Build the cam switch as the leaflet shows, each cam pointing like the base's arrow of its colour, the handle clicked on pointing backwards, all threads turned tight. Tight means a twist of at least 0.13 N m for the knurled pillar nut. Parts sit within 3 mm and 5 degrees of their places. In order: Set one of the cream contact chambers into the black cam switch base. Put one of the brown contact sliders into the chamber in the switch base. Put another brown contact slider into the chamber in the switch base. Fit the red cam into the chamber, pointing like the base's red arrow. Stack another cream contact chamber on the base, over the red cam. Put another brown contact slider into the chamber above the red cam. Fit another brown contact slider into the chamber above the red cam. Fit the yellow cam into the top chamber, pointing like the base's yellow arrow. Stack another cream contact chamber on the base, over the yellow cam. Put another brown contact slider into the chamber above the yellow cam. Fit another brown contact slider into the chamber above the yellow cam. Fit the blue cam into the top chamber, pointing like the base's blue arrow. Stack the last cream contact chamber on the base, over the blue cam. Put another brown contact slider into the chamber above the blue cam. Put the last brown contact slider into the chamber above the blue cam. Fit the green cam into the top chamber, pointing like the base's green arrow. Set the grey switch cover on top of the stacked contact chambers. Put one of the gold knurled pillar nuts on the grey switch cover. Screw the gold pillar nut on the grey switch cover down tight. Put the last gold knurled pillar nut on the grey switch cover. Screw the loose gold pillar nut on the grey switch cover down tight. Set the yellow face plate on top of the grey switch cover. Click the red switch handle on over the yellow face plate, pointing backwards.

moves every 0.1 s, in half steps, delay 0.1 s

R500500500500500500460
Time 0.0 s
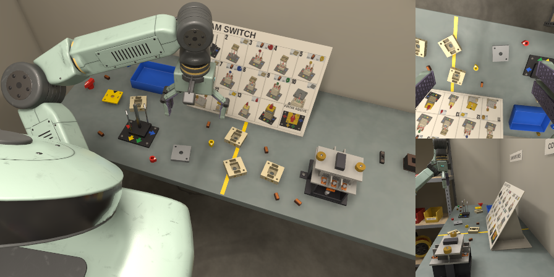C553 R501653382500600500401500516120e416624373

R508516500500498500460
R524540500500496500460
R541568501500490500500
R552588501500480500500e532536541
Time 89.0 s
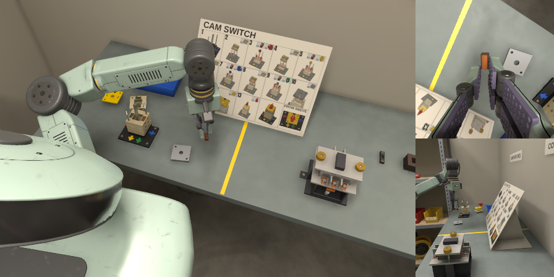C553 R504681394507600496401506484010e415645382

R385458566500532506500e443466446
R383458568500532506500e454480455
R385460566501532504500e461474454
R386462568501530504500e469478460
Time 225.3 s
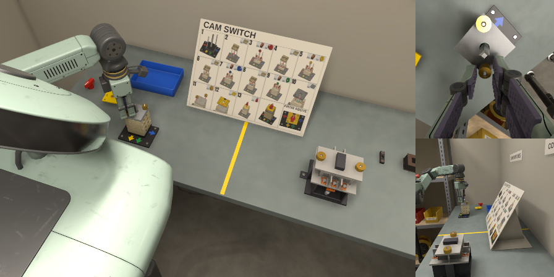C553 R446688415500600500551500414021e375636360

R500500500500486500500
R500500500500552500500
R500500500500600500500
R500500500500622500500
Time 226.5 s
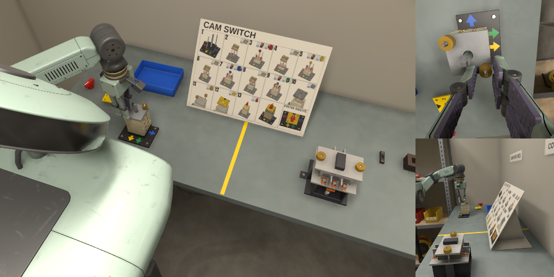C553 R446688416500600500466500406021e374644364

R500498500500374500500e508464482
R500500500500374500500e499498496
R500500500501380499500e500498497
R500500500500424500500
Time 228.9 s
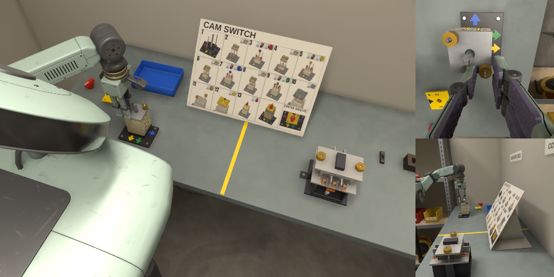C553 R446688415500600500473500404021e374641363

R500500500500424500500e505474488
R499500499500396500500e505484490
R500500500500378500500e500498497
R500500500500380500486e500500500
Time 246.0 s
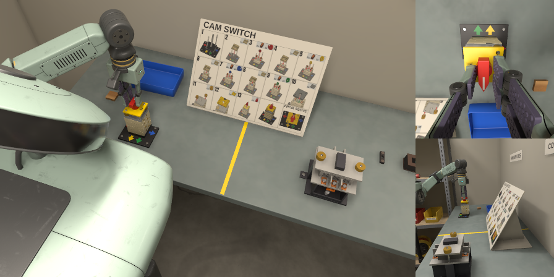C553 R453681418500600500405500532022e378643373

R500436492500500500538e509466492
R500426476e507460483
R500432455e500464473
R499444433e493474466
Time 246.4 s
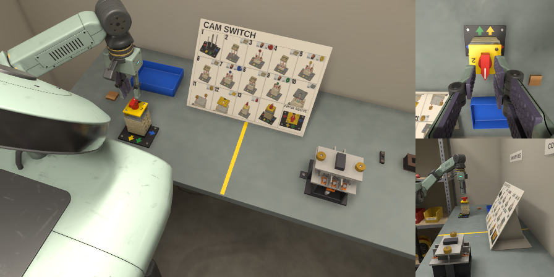C553 R453669416500600500405500532027e380638372

R499462431e489484464
R500474438e490488468
R501486459
R500494482
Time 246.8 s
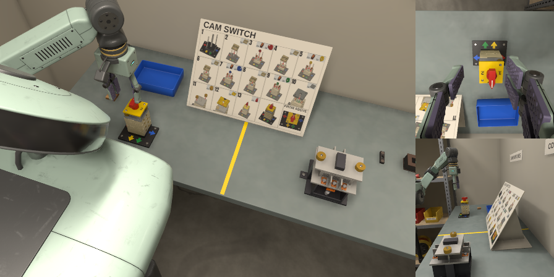C553 R453660403500600501405500532060e378633365

R499500496
hold
hold
hold
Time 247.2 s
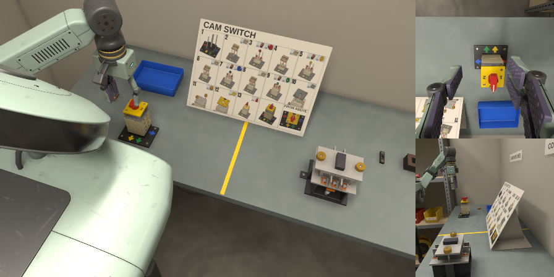C553 R453659401500600500405500532060e378633364

hold
hold
hold
hold
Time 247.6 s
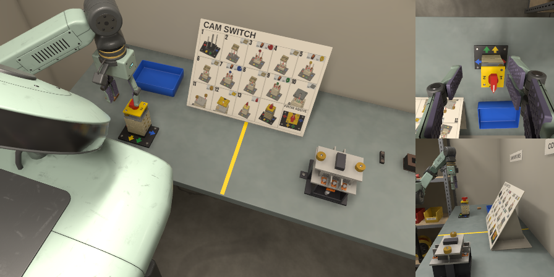C553 R453659401500600500405500532060e378633364

hold
hold
hold
hold
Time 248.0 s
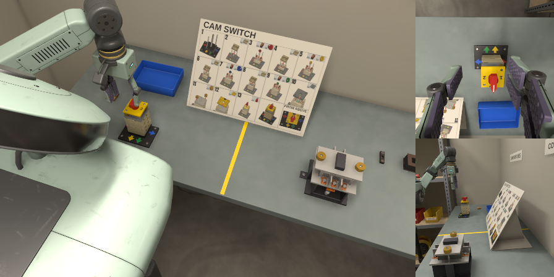C553 R453659401500600500405500532060e378633364

done
